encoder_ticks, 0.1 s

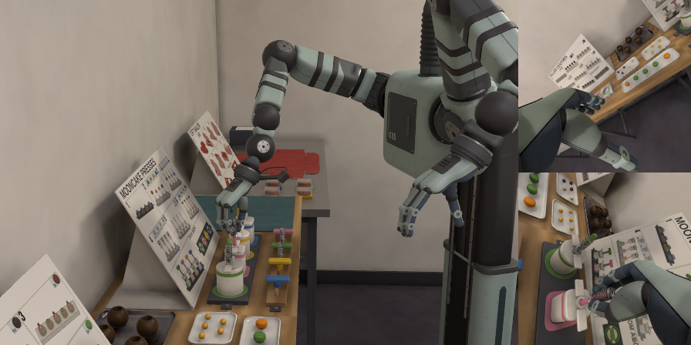R joints 114 16 48 104 31 17 -32, 528 -33 108, 0 0 -100, 90 44 0, 8, tips 13 27 104, 20 48 105, 5 48 105, -8 36 47. L joints 157 11 -82 126 -62 -16 -48, 308 471 273, 0 0 -100, -100 0 0, 81, tips 13 10 103, 18 -89 104, 3 -89 105, -11 -90 102. Torso joints 806. Base. Camera 805 1329 625, -23 -94 -26, -97 25 -2
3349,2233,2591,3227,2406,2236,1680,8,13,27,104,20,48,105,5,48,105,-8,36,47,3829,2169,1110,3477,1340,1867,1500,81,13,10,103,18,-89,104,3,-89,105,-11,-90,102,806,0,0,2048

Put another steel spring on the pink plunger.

3326,2227,2580,3220,2389,2255,1671,0,14,36,102,19,44,104,5,44,104,-8,36,47,3830,2169,1110,3478,1340,1867,1499,81,13,10,103,18,-89,104,3,-89,105,-11,-90,102,806,0,0,2048
